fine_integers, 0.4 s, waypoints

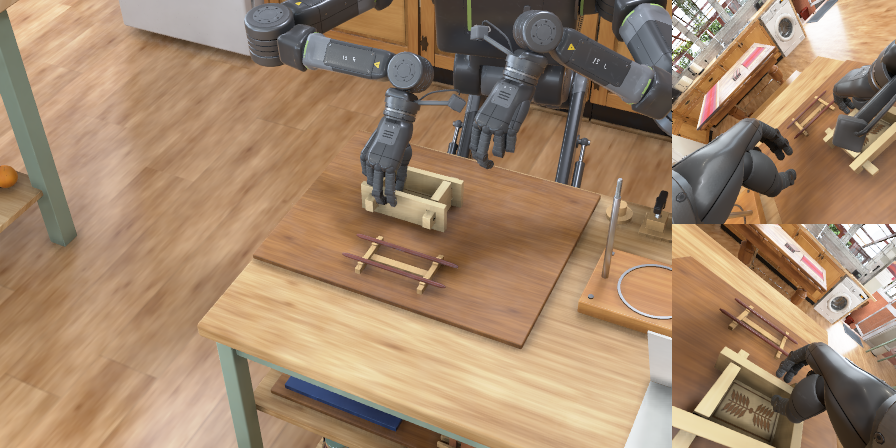R 513 -113 67, 2 1 -100, 98 -21 2, 25, tips 14 27 124, 24 67 125, 7 67 125, -10 41 66, -21 40 59. L 507 62 185, -1 0 -100, -94 35 1, 20, tips 15 -30 124, 24 -64 126, 6 -65 125, -10 -40 66, -21 -39 59. Base. Camera 1876 313 1251, -70 -28 -66, -32 95 -6
51256,-11323,6723,24384,19787,351,2532,1448,2675,12420,2427,6701,12540,657,6712,12514,-995,4063,6631,-2121,3960,5892,50683,6220,18486,17936,-25741,-77,1962,1469,-2958,12433,2387,-6379,12554,632,-6461,12532,-993,-4045,6608,-2100,-3906,5936,0,0,0

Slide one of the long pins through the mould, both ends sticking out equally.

49933,-11025,10022,24860,20571,1885,6025,1516,660,12426,2353,8643,12545,659,8633,12516,-998,4067,6645,-2128,3883,5960,51263,6024,17989,18043,-25654,-79,1787,1469,-3058,12433,2387,-6279,12554,632,-6361,12532,-999,-4055,6596,-2072,-3907,5939,3,-7,-1
